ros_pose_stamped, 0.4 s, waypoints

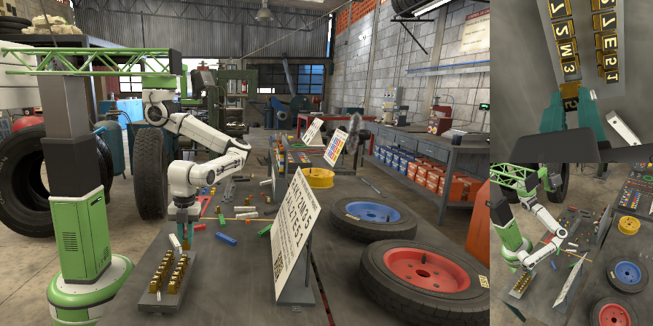R 518 -389 110, 0 0 -100, -100 -1 0, 17. Base. Camera 749 -1230 588, -5 97 -25, 100 5 1
pose: {position: {x: 0.5184, y: -0.3889, z: 0.1100}, orientation: {x: -0.712, y: 0.702, z: -0.001, w: 0.001}}
gripper: {position: 0.0174}
base: {forward: 0.0000, left: 0.0000, turn_left: 0.000}

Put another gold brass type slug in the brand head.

pose: {position: {x: 0.5184, y: -0.3889, z: 0.0840}, orientation: {x: -0.713, y: 0.701, z: -0.003, w: 0.000}}
gripper: {position: 0.0001}
base: {forward: -0.0002, left: -0.0007, turn_left: 0.000}
